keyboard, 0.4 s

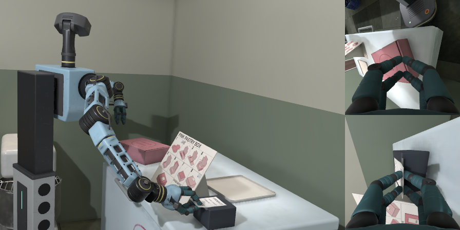R 116 531 1271, 88 31 37, -29 95 -12, 0, tips 19 -6 131, 19 6 131, -19 5 131, -19 -7 130. L -276 443 2192, 19 82 -54, -28 57 77, 0, tips 18 6 130, 19 -7 131, -19 -5 130, -19 8 130. Base. Camera 612, 1 17 99, 100 -6 0

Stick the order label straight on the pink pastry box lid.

R> a8 r26 s3 k1 j2
